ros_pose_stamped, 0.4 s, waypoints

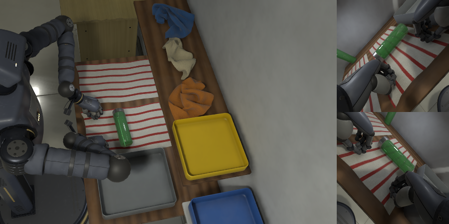R 333 -42 873, 0 0 -100, 96 26 0, 0, tips 17 50 116, 21 59 122, 4 63 123, -12 66 122, -28 69 109. L 334 137 872, 0 0 -100, -97 26 0, 0, tips 17 -51 116, 21 -59 122, 4 -63 123, -12 -67 122, -27 -69 109. Base. Camera 297 -816 2424, 23 50 -84, 97 -23 12
right_pose: {position: {x: 0.3326, y: -0.0416, z: 0.8727}, orientation: {x: -0.606, y: -0.795, z: 0.000, w: 0.001}}
right_gripper: {position: 0.0000}
right_thumb: {thumb_x: 0.0174, thumb_y: 0.0500, thumb_z: 0.1161}
right_index: {index_x: 0.0210, index_y: 0.0593, index_z: 0.1223}
right_middle: {middle_x: 0.0040, middle_y: 0.0629, middle_z: 0.1229}
right_ring: {ring_x: -0.0121, ring_y: 0.0665, ring_z: 0.1217}
right_little: {little_x: -0.0278, little_y: 0.0686, little_z: 0.1092}
left_pose: {position: {x: 0.3339, y: 0.1368, z: 0.8719}, orientation: {x: -0.609, y: 0.793, z: -0.001, w: 0.001}}
left_gripper: {position: 0.0000}
left_thumb: {thumb_x: 0.0174, thumb_y: -0.0512, thumb_z: 0.1156}
left_index: {index_x: 0.0209, index_y: -0.0590, index_z: 0.1222}
left_middle: {middle_x: 0.0043, middle_y: -0.0634, middle_z: 0.1225}
left_ring: {ring_x: -0.0122, ring_y: -0.0667, ring_z: 0.1217}
left_little: {little_x: -0.0271, little_y: -0.0686, little_z: 0.1093}
base: {forward: 0.0000, left: 0.0000, turn_left: 0.000}

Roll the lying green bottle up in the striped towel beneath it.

right_pose: {position: {x: 0.3369, y: -0.0404, z: 0.8710}, orientation: {x: -0.606, y: -0.795, z: 0.000, w: 0.001}}
right_gripper: {position: 0.0112}
right_thumb: {thumb_x: 0.0157, thumb_y: 0.0401, thumb_z: 0.1222}
right_index: {index_x: 0.0207, index_y: 0.0626, index_z: 0.1243}
right_middle: {middle_x: 0.0041, middle_y: 0.0638, middle_z: 0.1246}
right_ring: {ring_x: -0.0121, ring_y: 0.0622, ring_z: 0.1216}
right_little: {little_x: -0.0278, little_y: 0.0640, little_z: 0.1092}
left_pose: {position: {x: 0.3375, y: 0.1367, z: 0.8689}, orientation: {x: -0.610, y: 0.793, z: 0.001, w: 0.000}}
left_gripper: {position: 0.0191}
left_thumb: {thumb_x: 0.0148, thumb_y: -0.0300, thumb_z: 0.1244}
left_index: {index_x: 0.0209, index_y: -0.0645, index_z: 0.1247}
left_middle: {middle_x: 0.0043, middle_y: -0.0636, middle_z: 0.1256}
left_ring: {ring_x: -0.0122, ring_y: -0.0631, ring_z: 0.1217}
left_little: {little_x: -0.0271, little_y: -0.0651, little_z: 0.1093}
